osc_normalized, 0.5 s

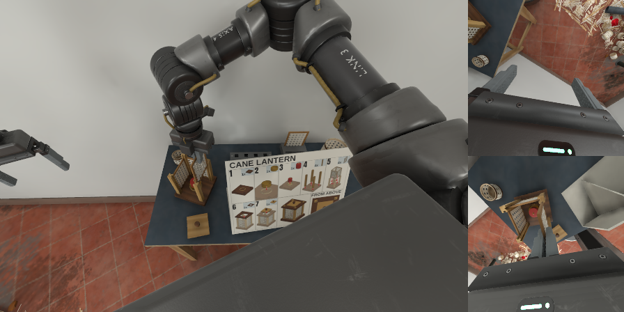R 468 -58 242, 0 0 -100, -67 -74 0, 3. L 540 340 311, 0 0 -100, 2 100 0, 110. Base. Camera 117 -29 713, 54 -24 -81, -40 -92 0

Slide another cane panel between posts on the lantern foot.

[-0.002, -0.002, -0.552, 0.000, 0.000, 0.000, 1.00, 0.000, 0.000, 0.000, 0.000, 0.000, 0.000, -1.00, 0.000, 0.000, 0.000]
